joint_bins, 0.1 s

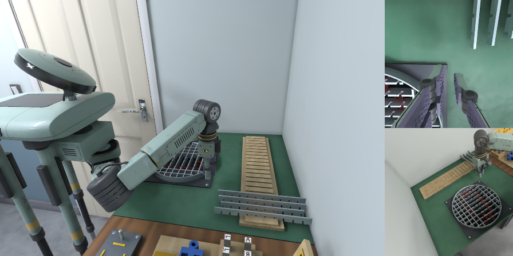R joints 55 110 -65 102 -63 109 -125, 656 3 956, -2 0 -100, 1 -100 0, 15. Torso joints 519. Base. Camera 786 -651 1444, -24 88 -41, 97 23 -7

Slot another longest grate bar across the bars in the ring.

123 128 122 115 123 128 117 32 129 128 128 128
